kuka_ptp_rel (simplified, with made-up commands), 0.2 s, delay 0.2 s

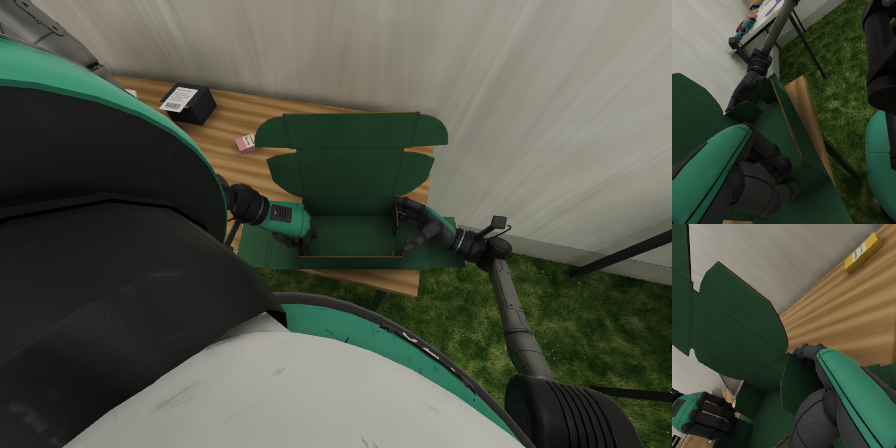R joints 26 -2 -24 43 101 -77 -18, 384 105 842, -68 73 2, 72 68 -12, 96, tips 23 -26 115, 21 119 116, 4 120 117, -13 120 113, -28 111 97. L joints -38 118 -28 135 -77 -19 138, 217 255 840, 3 -4 -100, -59 80 -5, 1, tips 15 -36 124, 21 -52 125, 4 -51 126, -12 -51 122, -28 -52 110. Torso joints 329. Base. Head 35 59. Camera 75 39 1368, 38 30 -87, 57 -82 -3

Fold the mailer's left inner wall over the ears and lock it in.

L: GRIP(0.0)
L: SET_thumb({thumb_x 0.4, thumb_y -4.3, thumb_z -2.7})
L: SET_index({index_x -0.8, index_y 3.2, index_z -1.9})
L: SET_middle({middle_x -0.1, middle_y 2.6, middle_z -1.6})
L: SET_ring({ring_x 0.8, ring_y 5.0, ring_z -2.4})
